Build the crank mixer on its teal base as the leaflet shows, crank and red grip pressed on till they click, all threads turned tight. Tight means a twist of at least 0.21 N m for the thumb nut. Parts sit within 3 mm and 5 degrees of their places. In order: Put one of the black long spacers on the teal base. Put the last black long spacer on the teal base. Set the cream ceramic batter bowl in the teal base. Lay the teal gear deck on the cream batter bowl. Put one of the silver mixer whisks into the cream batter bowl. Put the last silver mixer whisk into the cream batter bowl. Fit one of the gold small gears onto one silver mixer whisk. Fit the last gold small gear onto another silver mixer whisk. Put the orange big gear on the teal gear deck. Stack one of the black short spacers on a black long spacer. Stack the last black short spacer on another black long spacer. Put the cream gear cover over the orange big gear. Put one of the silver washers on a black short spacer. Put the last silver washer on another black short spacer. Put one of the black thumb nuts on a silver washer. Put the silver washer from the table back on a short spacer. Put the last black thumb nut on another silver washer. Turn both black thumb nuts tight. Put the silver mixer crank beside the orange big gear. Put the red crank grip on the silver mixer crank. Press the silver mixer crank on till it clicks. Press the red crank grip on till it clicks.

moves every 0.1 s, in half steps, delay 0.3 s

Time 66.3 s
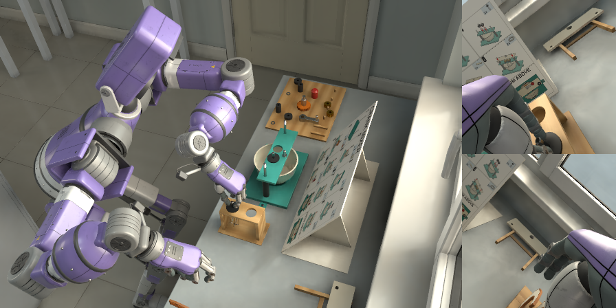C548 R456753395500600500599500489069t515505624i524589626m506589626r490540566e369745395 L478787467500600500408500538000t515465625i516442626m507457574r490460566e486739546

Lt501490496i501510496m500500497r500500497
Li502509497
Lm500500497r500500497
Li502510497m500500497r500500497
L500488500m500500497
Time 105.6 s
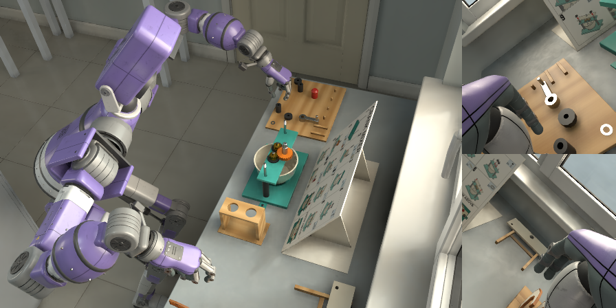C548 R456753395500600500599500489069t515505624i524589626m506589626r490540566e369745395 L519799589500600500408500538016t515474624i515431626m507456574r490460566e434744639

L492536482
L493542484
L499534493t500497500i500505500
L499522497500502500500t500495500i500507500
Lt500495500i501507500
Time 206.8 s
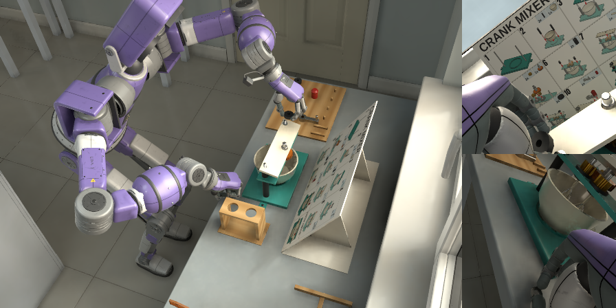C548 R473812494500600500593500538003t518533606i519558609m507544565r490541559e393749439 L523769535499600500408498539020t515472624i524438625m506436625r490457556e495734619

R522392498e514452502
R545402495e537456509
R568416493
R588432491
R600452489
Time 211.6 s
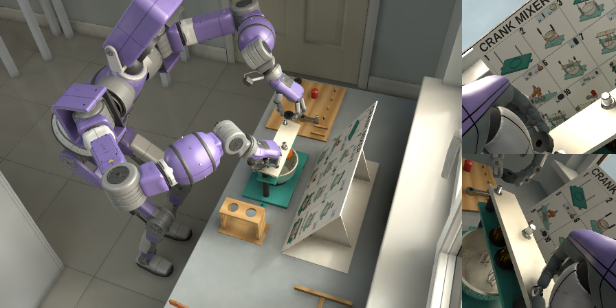C548 R503778491499600501593500538005t518532606i518559608m507544567r490541560e415735446 L523769535499600500408499539020t515472624i524438625m506436625r490457556e495734619

Ri500501500m500500505r500499505
R500498500t500501500m500500504
R498482499
R493460495500502500500
R471452475500508500500
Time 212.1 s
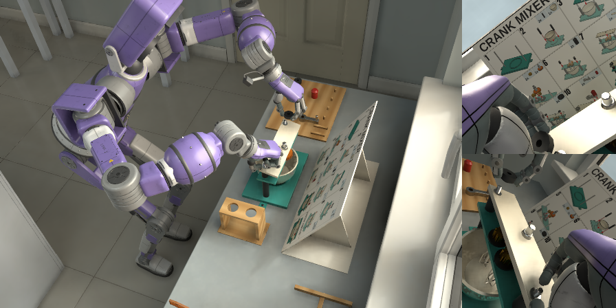C548 R503778491499600501593500538010t518529606i518564608m507543572r490540564e416735446 L523769535499600500408499539020t515472624i524438625m507436625r490457556e495734619

R444460453500516500500
R424470437500520500500e413488471
R420478432500522500500
R420480432500522500500
R421482435500522500500
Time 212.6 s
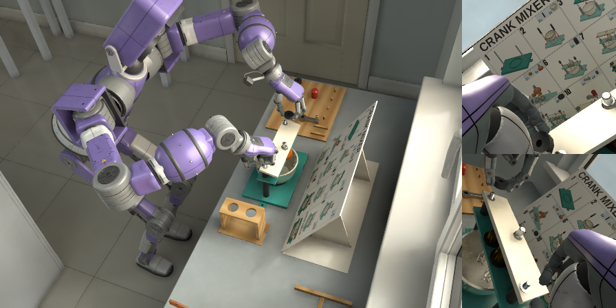C548 R497770486500600501595500532009t518529606i518564608m507543574r490540565e409733443 L523769535498600500408498539020t515472624i524438625m507436625r490457556e495734619

R418480432499524502500
R418480432499524502500
R420480432499522502500
R420482432499522502500
R420480432499522502500
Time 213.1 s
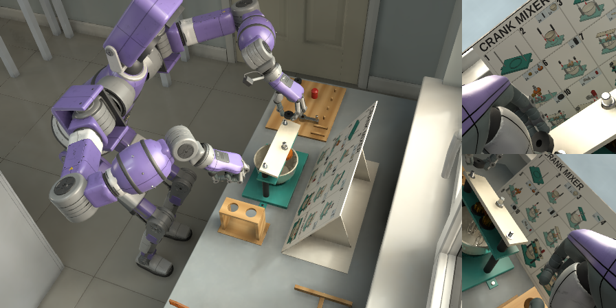C548 R476764468501600501599499512009t518529606i518564608m507543574r490540565e384734438 L523769535499600500408498539020t515472624i524438625m507436625r490457556e495734619

R418480432500522500500
R420480432500522500500
R421482433499522502500
R420480432499522502500
R423480436499522502500
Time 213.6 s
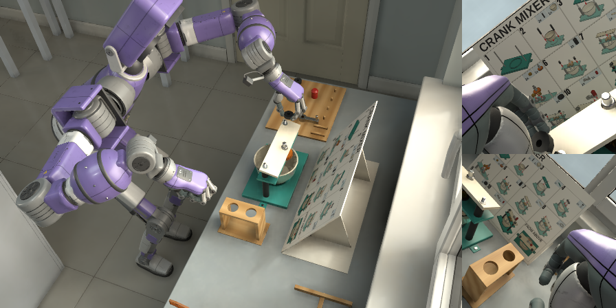C548 R455759450501600500600499492009t518529606i518564608m507543574r490540565e362739440 L523769535499600500408498539020t515472624i524438625m507436625r490457556e495734619

R436484446499520502500
R452490459499514502500e478516511 Le498500499
R474494479500506500500
R490498492500502500500
hold
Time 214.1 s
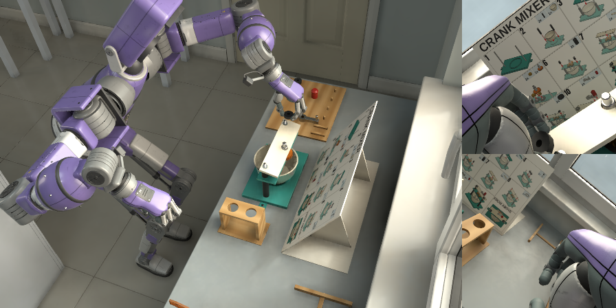C548 R435754433500600500596500472009t518529606i518564608m507543574r490540565e347743445 L523768535499600500408499539020t515472624i524438625m507436625r490457556e495734619

hold
hold
L496502498
L492502499503500499500
L488502497
L488500497503500499500
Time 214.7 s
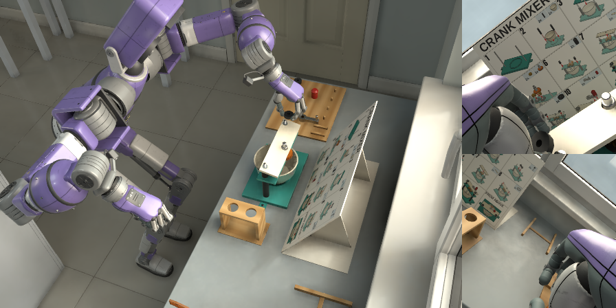C548 R431754430500600500595500470009t518529606i518564608m507543574r490540565e346745446 L523768535499600500408499538020t515472624i524438625m507436625r490457556e495734619

L488502497503500499500
L492504499503500499500
L496508500
L498512499
L500512500
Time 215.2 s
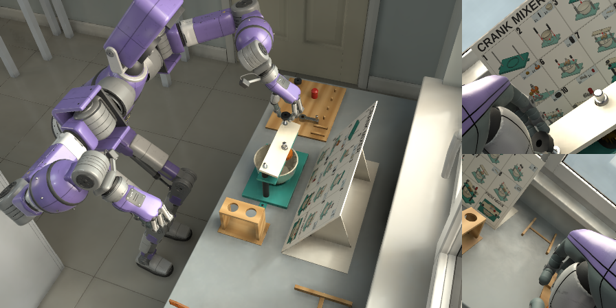C548 R431754430500600500595500470009t518529606i518564608m507543574r490540565e346745446 L520769534499600502408499538020t515472624i524438625m507436625r490457556e495734617

L500512500
L500512500
L500500500
hold
hold
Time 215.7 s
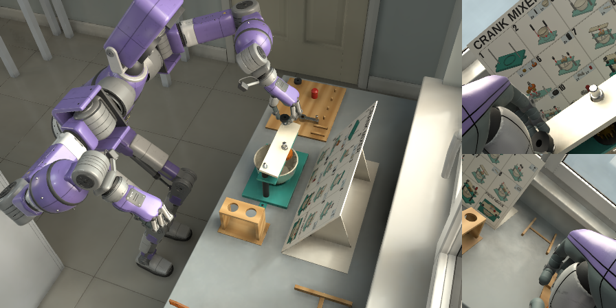C548 R431754430500600500595500470009t518529606i518564608m507543574r490540565e346745446 L520771534500600503408499538020t515472624i524438625m507436625r490457556e495735617

hold
Lt502481495i498508498
hold
hold
L502500501
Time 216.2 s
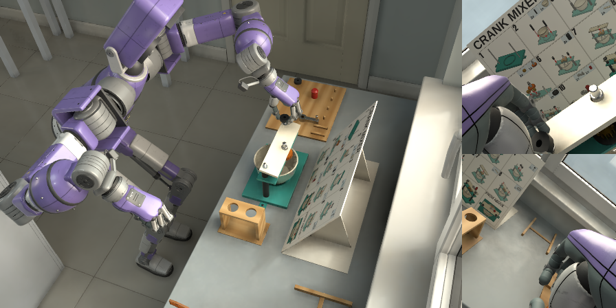C548 R431754431500600500595500470009t518529606i518564608m507543574r490540565e346745446 L520771534500600503408499538020t515473624i524438625m507436625r490457556e495735617

hold
L499504502
L499508502
L500512500
L500514500
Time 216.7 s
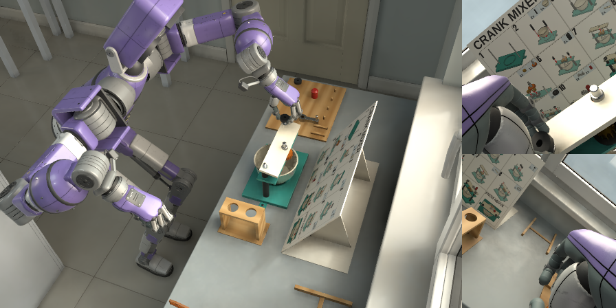C548 R431754430500600500595500470009t518529606i518564608m507543574r490540565e346745446 L520771534500600503408498538021t516472624i523437625m507436625r490457556e495735617

hold
hold
L497500501
hold
Lt500487496i499506498m500507497
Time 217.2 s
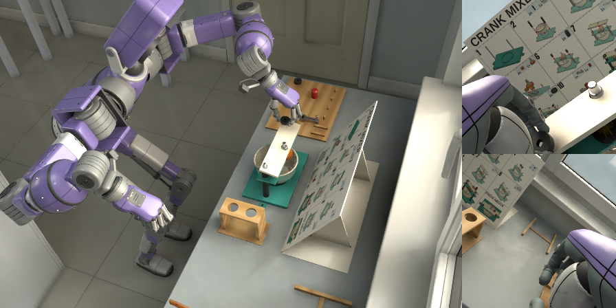C548 R431754430500600500595500470009t518529606i518564608m507543574r490540565e346745446 L520773534500600503408498538021t516472624i523437625m507436625r490457556e495736618

Lt500496499i500502499m500502499
Lt500501500i500499500m500499500
Lt500502500i500499500m500499500
Lt500502500i499499500m500499500
L500500500t500503500i499498500m500498500
Lt500505500i500494500m500495500r500501502
Lt499503500i501493500m500495500r500501505
Li501495500m500497500r500501505
Li501499500r500501505
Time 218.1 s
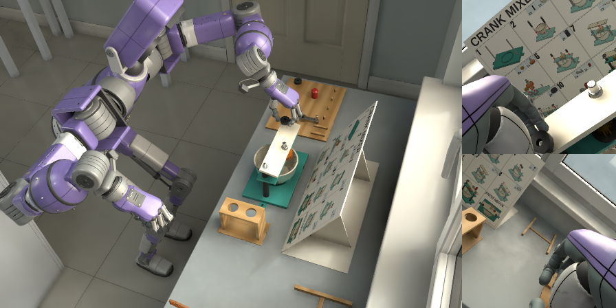C548 R431754430500600500595500470009t518529606i518564608m507543574r490540565e346745446 L520773534500600503408499539026t516475624i523434625m507432625r490457556e495736618

L500494500t500503500i500498500m500498500r500501505
L501470503r500501504
L504452512t500502500i500499500r500501503
L510464545
L519494581
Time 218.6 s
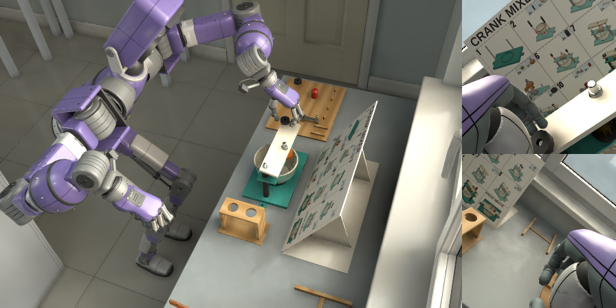C548 R431754430500600500595500470009t518529606i518564608m507543574r490540566e346745446 L520773534500600503408498538035t515478624i524428626m507428625r490459563e495736618

L523522602e474518600
L524538605498500499500e465522602
L523546602
L522546604
L523548602
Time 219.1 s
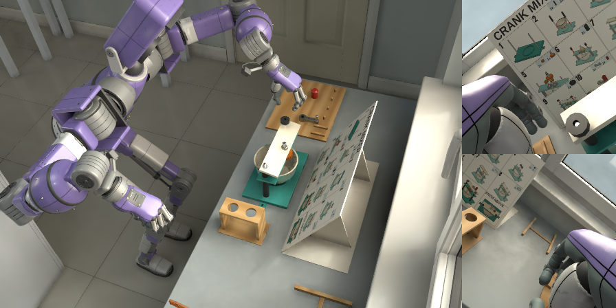C548 R431754431500600500595500470009t518529606i518564608m507543574r490540565e346745446 L523769549500600503408499538039t515480624i524427626m507426625r490460566e492736631

L523546602
L521546602
L522546604499500502500
L523544602497500501500
L525546603
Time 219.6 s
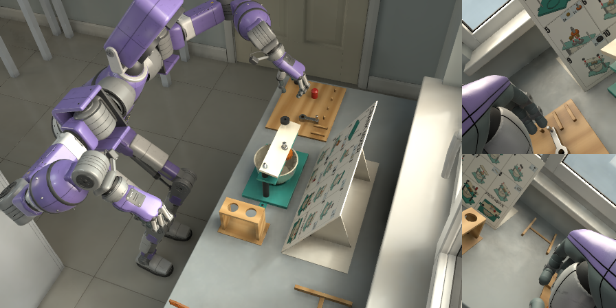C548 R431754431500600500595500470009t518529606i518564608m507543574r490540565e346745446 L529781576500600502408499539039t515480624i524427626m507426625r490460566e479743654

L523546602
L523546602
L523546602
L522542595
L517536580
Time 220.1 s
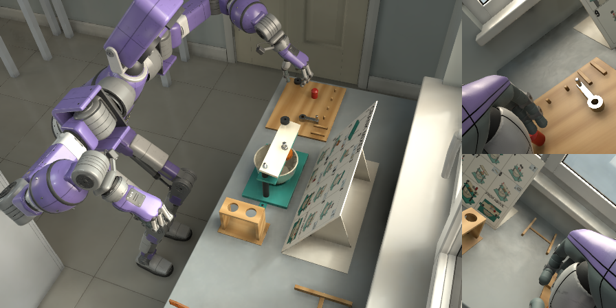C548 R431754431500600500595500470009t518529606i518564608m507543574r490540566e346745446 L535793603500600501408499539039t515480624i524427626m507426625r490460566e463746669

L512524555
L506512528
hold
hold
hold
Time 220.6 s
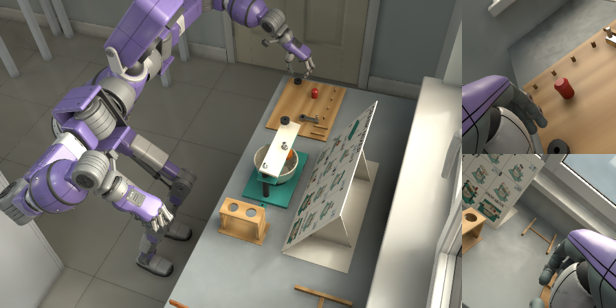C548 R431754431500600500595500470009t518529606i518564608m507543574r490540565e346745446 L539802625500600501408499539039t515480624i524427626m507426625r490460566e455745674

L500500500498500499500
L499504497
L496520490
L494532482
L495538485
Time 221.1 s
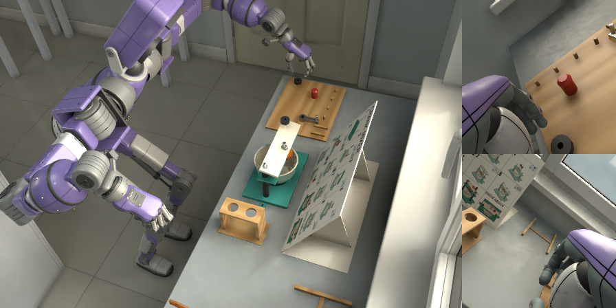C548 R431754430500600500595500470009t518529606i518564608m507543574r490540565e346745446 L540803626500600500408500539039t515480624i524427626m507426625r490460566e454745674

L499532493t500496500i500504500m500504500
L499518497t500495500i500505500m500505500
Lt500495500i500506500m500505500
Lt500496500i500506500m500505500
Lt500496500i500506500m500505500
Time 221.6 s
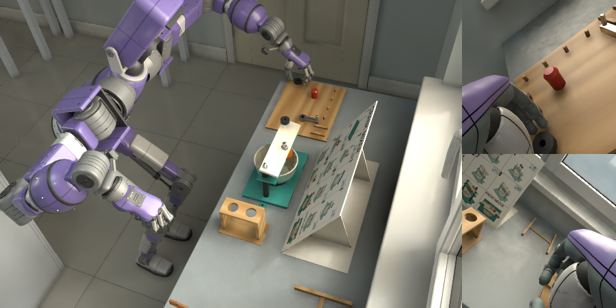C548 R431754431500600500595500470009t518529606i518564608m507543574r490540565e346745446 L539810623500600500408500539035t515478624i524429626m507428625r490460566e455746674

Lt500496500i500506500m500505500
Lt500501500i500501500m500506500
Lt500495499i499503499m499502499
Lt501486496i499506498m499505497r500500498
Lt502480494i499508497m499506496r500500497
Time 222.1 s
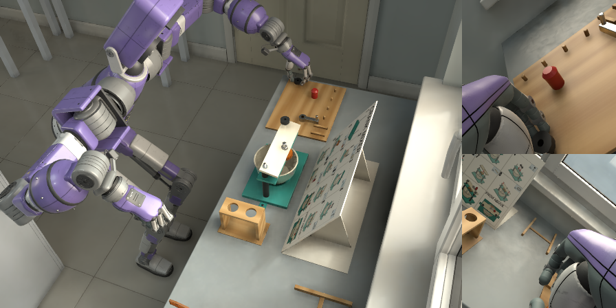C548 R431754431500600500595500470009t518529606i518564608m507543574r490540566e346745446 L539811623500600500408500539024t515474625i524436626m507435626r490460566e456746674

Lt501485496i499507498m500505498
L500496500t501485497i499508498m500507498r500500497
L498474495r500500497
L490454481t501485496
L476452449m500508497r500500497
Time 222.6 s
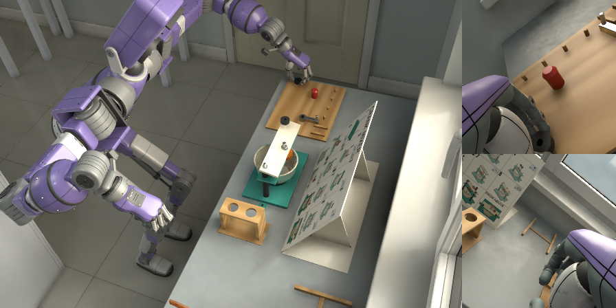C548 R431754431500600500595500470009t518529606i518564608m507543574r490540565e346745446 L538811623500600500408500539021t515472624i524437625m506435625r490460563e456746674

L464458418t502484495i498508497
L457464405i498509497r500499497
L454466401t502482495i498510497m499509497
Re500502500 L453468403t503480494m499510496e540496475
L455466404r500499499e548494468
